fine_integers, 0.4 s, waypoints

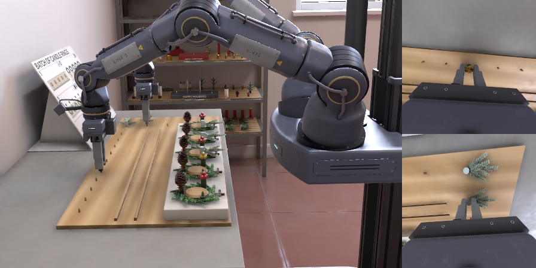R 559 -327 43, 0 0 -100, 0 -100 0, 11. L 633 100 36, 0 1 -100, -1 -100 -1, 19. Base. Camera 373 1280 459, 0 -96 -29, -100 0 -2
55890,-32671,4299,-31404,42,-36,1071,63329,9970,3563,-31365,92,31,1946,0,0,0

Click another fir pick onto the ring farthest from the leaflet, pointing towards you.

55003,-29284,10594,-31360,1368,-33,772,61378,12747,6729,-31366,98,36,1045,6,-2,0
